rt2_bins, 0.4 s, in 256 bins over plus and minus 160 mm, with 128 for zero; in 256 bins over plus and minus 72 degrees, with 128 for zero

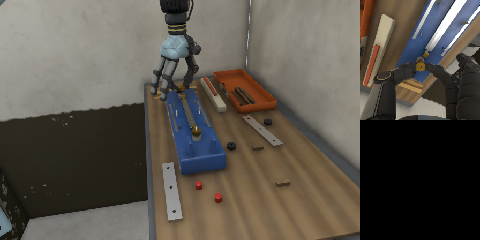R 755 118 117, 0 0 -100, -99 14 0, 20, tips 0 -21 175, 30 95 177, 0 22 178, -30 94 176. Camera 196 -490 455, 57 65 -50, 72 -69 -7

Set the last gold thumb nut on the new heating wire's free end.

0 128 128 121 128 128 94 247 128 128 128 128 128 128 128 128 128 128 128 128
